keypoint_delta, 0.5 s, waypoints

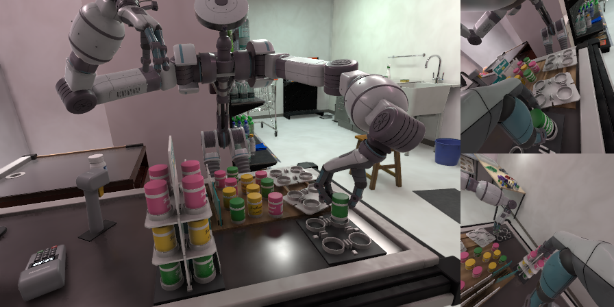R -224 -20 800, 0 100 0, 58 0 -81, 119, tips 21 -14 152, 30 130 154, 6 130 155. L 293 383 672, 0 100 1, 76 1 -65, 39, tips 22 -27 153, 30 -87 155, 6 -86 154. Camera 469, -2 31 95, 100 7 0

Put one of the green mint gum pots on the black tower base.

R500500499t500500500i500500500m500500500 L500517498489500510511500491t500493499i500507499m500501500
